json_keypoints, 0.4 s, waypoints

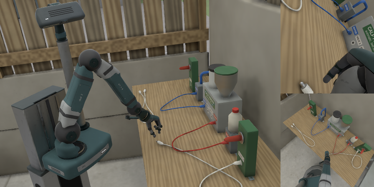R 244 434 895, 24 -2 -97, 9 100 0, 14, tips 15 26 124, 15 67 125, 6 43 74. Base. Camera 1046 -671 1780, -57 71 -42, 81 58 -11
{"arm": {"points": [214.8, 437.1, 1011.3, 241.9, 417.5, 894.8, 245.1, 451.4, 894.9], "thumb": [15.1, 26.1, 123.9], "index": [15.0, 67.1, 124.9], "middle": [6.5, 43.1, 73.9]}, "base": [0.0, 0.0, 0.000]}

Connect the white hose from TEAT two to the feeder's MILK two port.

{"arm": {"points": [225.0, 444.7, 951.2, 252.0, 424.7, 834.7, 255.6, 458.1, 834.7], "thumb": [15.2, 25.3, 124.0], "index": [14.9, 67.4, 124.8], "middle": [6.4, 43.2, 74.1]}, "base": [0.2, 0.0, 0.001]}
